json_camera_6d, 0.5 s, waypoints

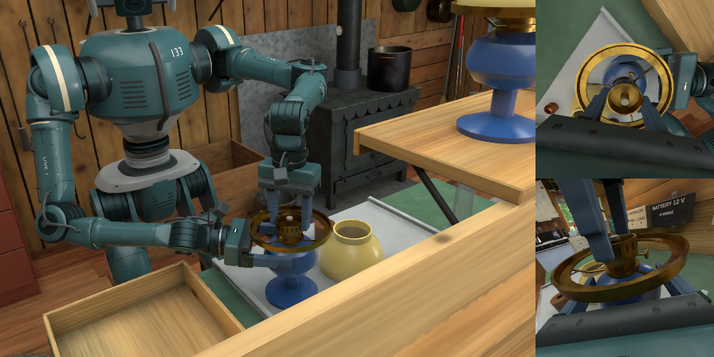R 40 135 918, 100 7 -7, -9 42 -90, 103. L 43 82 893, 3 91 42, -90 -15 40, 56. Base. Camera 642, -4 -90 -42
{"right": {"position": [0.040, 0.135, 0.918], "rotation": [0.038, -0.906, -0.423, -0.090, 0.418, -0.904], "gripper": 0.103}, "left": {"position": [0.043, 0.082, 0.893], "rotation": [-0.426, 0.392, -0.815, -0.904, -0.153, 0.398], "gripper": 0.056}, "base": [0.000, 0.000, 0.000]}

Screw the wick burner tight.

{"right": {"position": [0.039, 0.136, 0.918], "rotation": [0.046, -0.905, -0.424, -0.072, 0.420, -0.905], "gripper": 0.110}, "left": {"position": [0.045, 0.083, 0.892], "rotation": [-0.448, 0.390, -0.805, -0.893, -0.158, 0.421], "gripper": 0.076}, "base": [0.000, 0.000, 0.000]}
